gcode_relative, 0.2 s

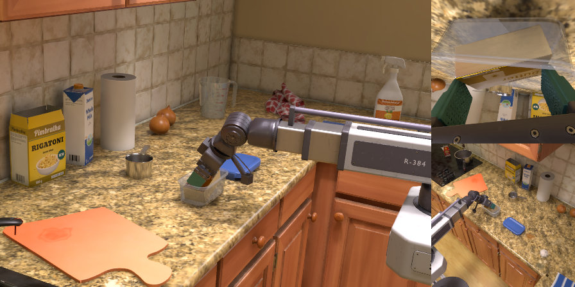R 656 35 76, 55 -22 -81, 0 96 -26, 90. Base. Camera 17 1394 649, 39 -87 -31, -90 -43 7

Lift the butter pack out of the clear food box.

G91 G1 X0.1 Y1.0 Z1.2 A-1.8 B0.1 C-0.1 S87.8
